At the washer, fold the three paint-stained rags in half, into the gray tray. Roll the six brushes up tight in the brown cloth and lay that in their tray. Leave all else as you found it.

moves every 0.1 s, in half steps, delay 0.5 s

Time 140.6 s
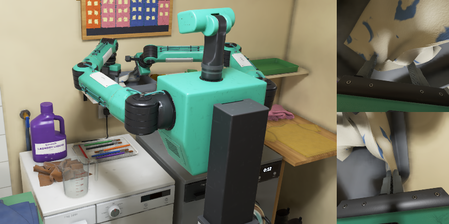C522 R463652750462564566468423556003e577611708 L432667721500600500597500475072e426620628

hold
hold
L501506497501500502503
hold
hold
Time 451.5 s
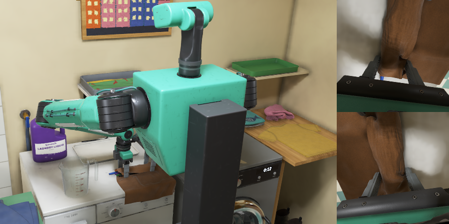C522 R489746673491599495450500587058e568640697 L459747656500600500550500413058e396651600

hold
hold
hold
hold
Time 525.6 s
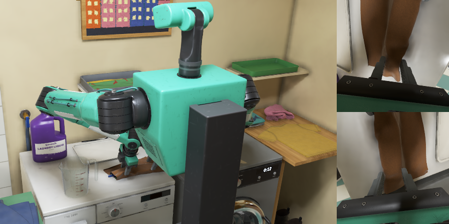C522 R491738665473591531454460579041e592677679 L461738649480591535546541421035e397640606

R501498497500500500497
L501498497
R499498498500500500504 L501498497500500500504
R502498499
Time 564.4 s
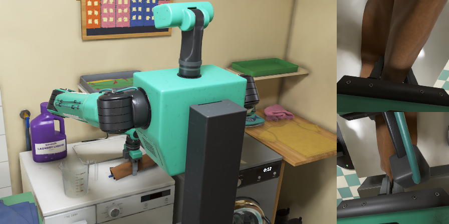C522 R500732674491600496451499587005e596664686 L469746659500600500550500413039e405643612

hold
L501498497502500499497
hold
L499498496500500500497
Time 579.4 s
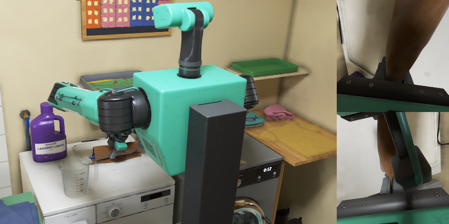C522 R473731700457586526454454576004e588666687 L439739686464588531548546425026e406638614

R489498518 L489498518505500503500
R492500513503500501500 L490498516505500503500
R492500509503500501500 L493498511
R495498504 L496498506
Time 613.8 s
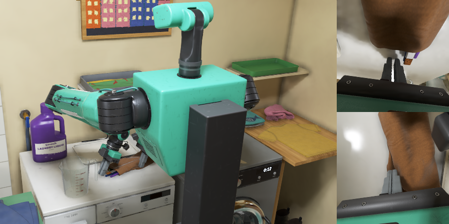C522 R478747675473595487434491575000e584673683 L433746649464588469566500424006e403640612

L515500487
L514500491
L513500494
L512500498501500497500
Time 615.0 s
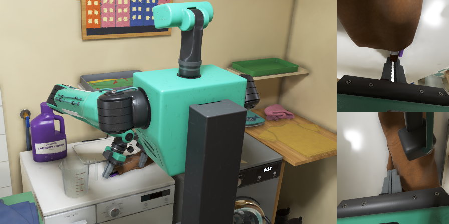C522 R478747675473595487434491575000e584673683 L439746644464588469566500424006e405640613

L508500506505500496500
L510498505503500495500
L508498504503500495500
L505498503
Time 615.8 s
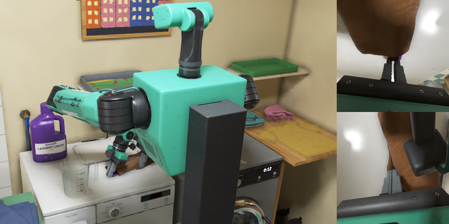C522 R478747675473595487434491575000e584673683 L443746648469591473566500425006e404640612

hold
L502498499502500499500
L503498501501500497500
L506498504503500497500
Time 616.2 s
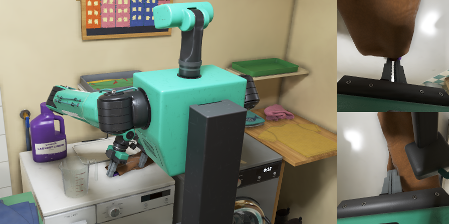C522 R478747675473595487434491575000e584673683 L443746648470592474566500425006e404641612

L506498506503500497500
L508500506503500497500
L508500506504500494500e503498503
L508498506504500494500
L509498508504500494500
R501504497 L510500505504500494500
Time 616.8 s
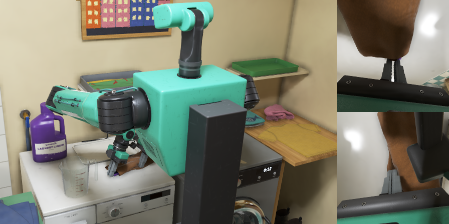C522 R478747675473595487434491575000e584673683 L444746649472593476566500425006e404641612

L508500506505500496500
L509498508505500496500
R501502497 L509498508504500494500
L506498506
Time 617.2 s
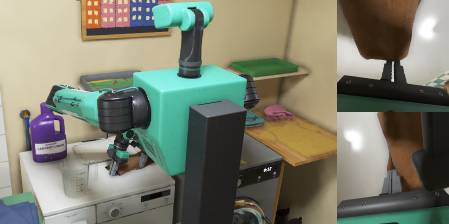C522 R478747675473595487434491575000e584673683 L446746651475594478566500425006e404640612

L506498504503500497500
L505498503
hold
hold
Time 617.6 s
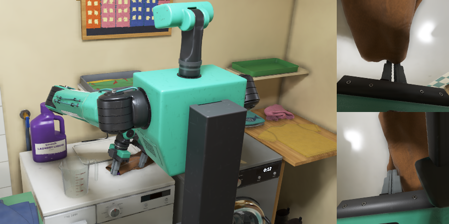C522 R478747675473595487434491575000e584673683 L448746653478596482566501425006e404640612

hold
hold
L499498496
L498496494
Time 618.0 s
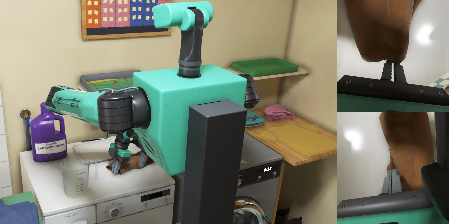C522 R478747675473595487434491575000e584673683 L449746654480596483566500425006e403641611

L498490492
L499486490501500497500
L503482489
L508478491503500497500
R501504497 L515476493503500497500
L520476496504500494504
R501502497 L525482500506500494504
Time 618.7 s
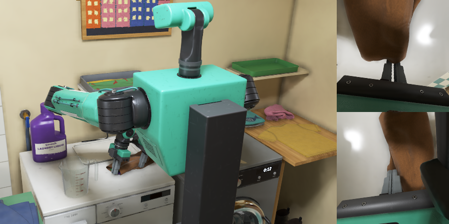C522 R478747675473595487434491575000e584673683 L448745653480596483566501425006e403640611

L530488503508500491497
L535496504507498489500
L537502505509498489497e505508503
L538508507511498488500
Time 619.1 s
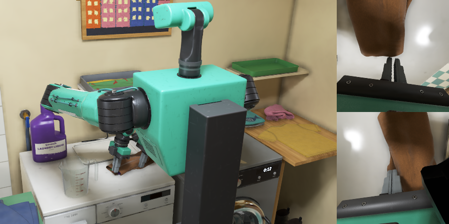C522 R478747675473595487434491575000e584673683 L450741652482597485566501425006e400638609

L534512508511500488500
L526516509508500491500
L517518507506500494500
L513520506504500494500
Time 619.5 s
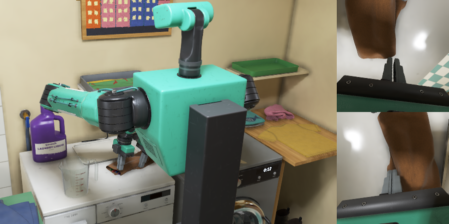C522 R478747675473595487434491575000e584673683 L456739653488599490566500425004e399638609

L506520506504500494500
L500516506
L496508508
L496504508502500499500
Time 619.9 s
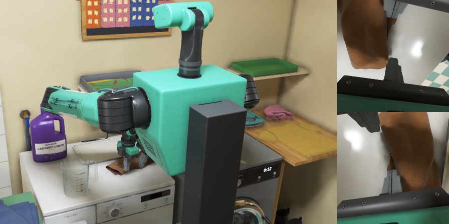C522 R478747675473595487434491575000e584673683 L463742655496600497567500425000e400641609

L496500506
L493498504
L492498507
L492500507
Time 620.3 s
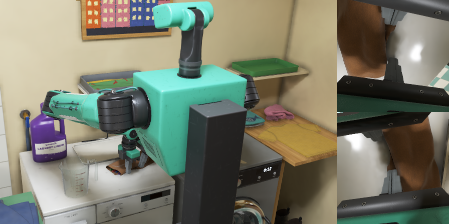C522 R478747675473595487434491575000e584673683 L464746656499600499567500426000e401644608

L492498507
L492498507
L492498507
L493498504
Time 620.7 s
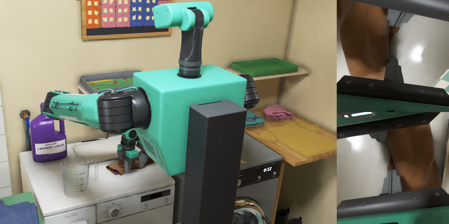C522 R478747675473595487434491575000e584673683 L463746658499600500567500426000e401644608

L495498504
L497498503
L498498501
hold
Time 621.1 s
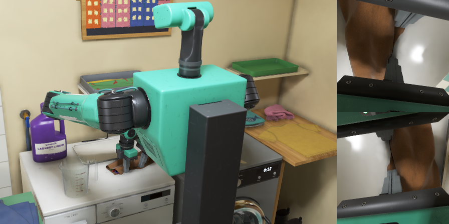C522 R478747675473595487434491575000e584673683 L461746660500600500567500426000e401644608

hold
hold
R501504497
R503504495500500500508
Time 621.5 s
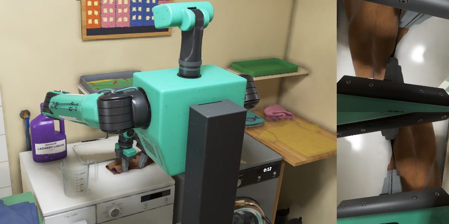C522 R478747675473595487434491575000e584673683 L460746661500600500567500426000e401644608

R504502494
R506502494499500498507
R506504494
R504504492500500500504
R504504492
R506504494497500499504
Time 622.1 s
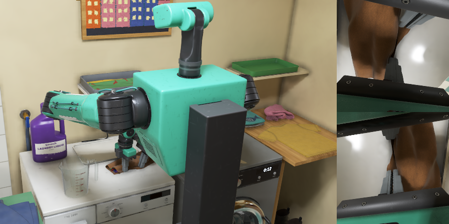C522 R479747675472595487434491575006e584673683 L460746661500600500567500426000e401644608

R506504494
R506504494
hold
hold
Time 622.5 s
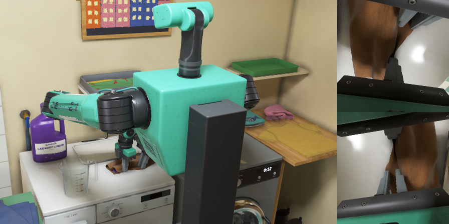C522 R479747675473595487434491575014e585673683 L460746661500600500567500426000e401644608

hold
R503504497500500500503
hold
R503502497 L501500497
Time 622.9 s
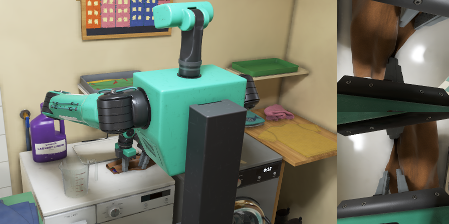C522 R480747674473595486434492575017e585673683 L460746661500600500567500426000e401644608

R503500497 L503500495
R506498498 L505498490
R506496498502500499497 L505496488
R503494497 L504496486e501496502
R499492496501498502500 L500498485e501494504
R497494497499498503497 L498498486499502503500e501496502
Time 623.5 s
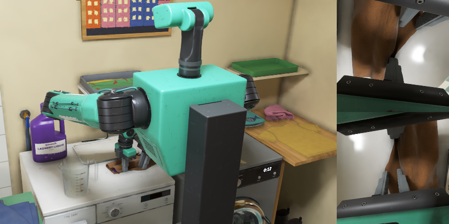C522 R480747674473595486434492575020e585673683 L460746661500600500567500426000e401644608

R494494496499500503500 L493498485497502503500
R492496494501500504500 L491498486497502503500
R491496492501500504497 L489500487497502503500
R491496492 L489500487499504503500
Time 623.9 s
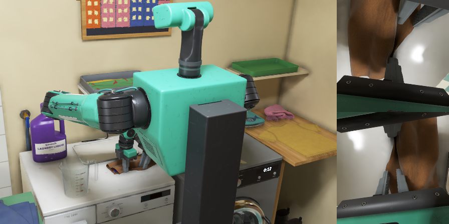C522 R481746674473595487434492575017e586673683 L461746659499600500567500426000e400644607

R489496493499500503497 L491498490499502503500
R489498493 L492498494499502503500
R489498491501500502497 L493498498
R489498491 L494500500
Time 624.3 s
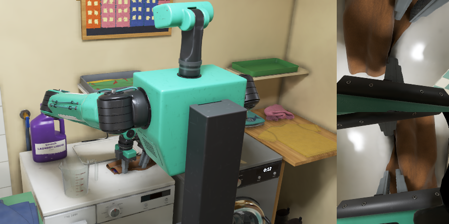C522 R480745673471595486434491574014e586673683 L460746657498600498566500425000e400643607

R489498491 L492500502
R489500493 L493500504
R491500497 L493498504
R493500498 L493498504
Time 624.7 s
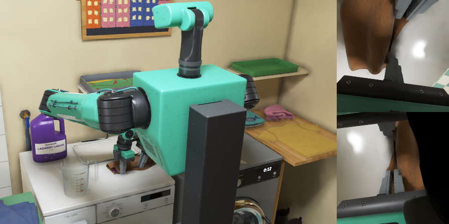C522 R478745672470594486434490574007e585674682 L458746655496600497564501424000e399642607

L495498504
R499500498 L497498503
R500500500
hold
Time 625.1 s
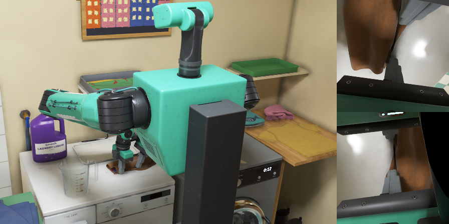C522 R475745671469594486434489574000e583674682 L456746656496600497564501423000e399642606

hold
hold
hold
R499500498
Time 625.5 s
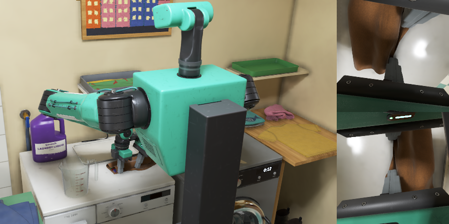C522 R474745671469594486434489574000e582675682 L455746657496600497564501423000e398642606

R499502496
R499502496
R499502496
R499502498
R499502498
R499502498
R499502496
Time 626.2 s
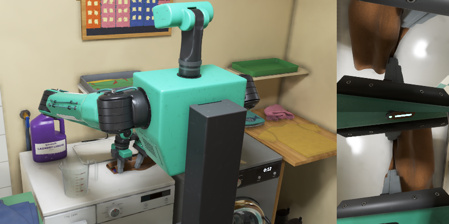C522 R474746671469594486434489574000e582675682 L455746657496600497564501423000e398642606

R499504496
hold
hold
hold
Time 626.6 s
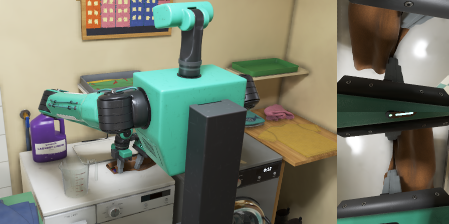C522 R474747671469594486434489574000e581675682 L455746657496600497564501423000e398642606

hold
R501502497
hold
R501502496500500500508
R503502495
R504502494500500500507
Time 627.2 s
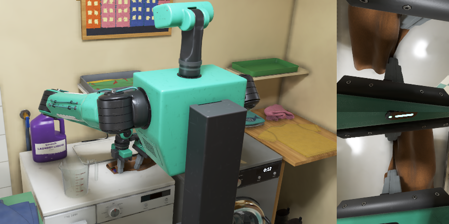C522 R473747671469594486434489574000e581675682 L455746657496600497564501423000e398642606

hold
R504504494500500500504
hold
R504504494500502500505
R504502494
R504504494499500498505
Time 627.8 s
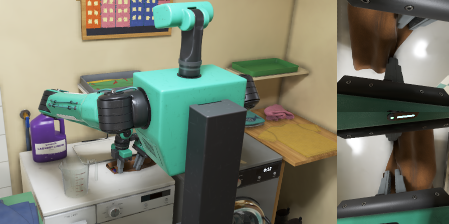C522 R474746670469594486434489574010e581675682 L455746657496600497564501423000e398642606

R503504495
R504504494500500500504
R504504494500502500500
R504504494500502500503
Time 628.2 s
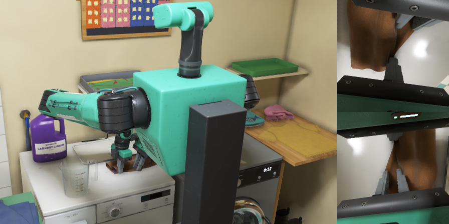C522 R474746670469594486434489574019e582676682 L455746657496600497564501423000e398642606

hold
R503504497
hold
hold
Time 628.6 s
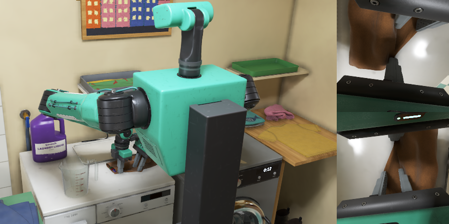C522 R474746669469594486434490575027e582676681 L455746657496600497564501423000e398642606

R503502497
R505500496 L502494499500500500506
R505496496 L502492499
R505492496 L504490499500500500506
R510488499501500497500 L503488497499502503500
R516484503504502492500 L501486496497506503504
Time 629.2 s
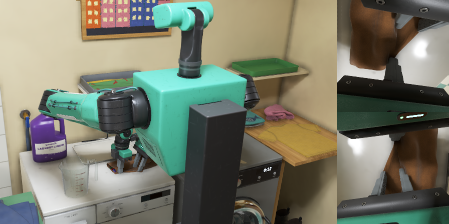C522 R474746669469594486435490575030e583676681 L455746657496600497564501423000e398642606

R523484507505502490500 L498488492497510505500
R530484509506502487500 L493490492496514508506
R537486511507502483500 L491490490494516508500
R541488516507504481500 L491492490494516508505
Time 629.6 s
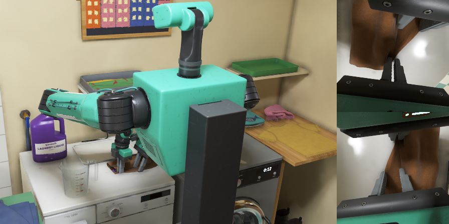C522 R475746668469594486435490575030e583676681 L455745658496600497564500423006e398642606

R540490519507502483500 L490494489494516508500
R540492519507502483500 L490496489496516508505e507488510
R538494521507502483500 L492496488498516507500
R537496524507500483500 L492496488497516505504
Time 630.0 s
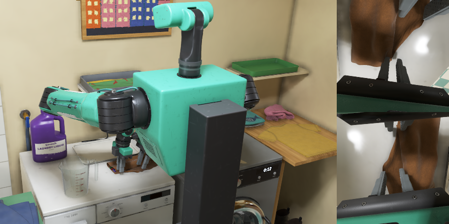C522 R480743670475596489435492576030e585673683 L455743657492600495559501419016e399640608

R533498523506500486500 L494498487497514505500
R527498519505500488500 L493500490497510505500
R521498512503500491500 L496500493499506503500
R513500506502500493500 L496498495500504500500
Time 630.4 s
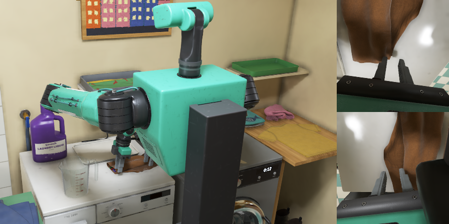C522 R488741674487599495436496577030e586669685 L452742655485599492549500413026e400637609

R505500503 L499498496500502500500
R502498499
hold
hold
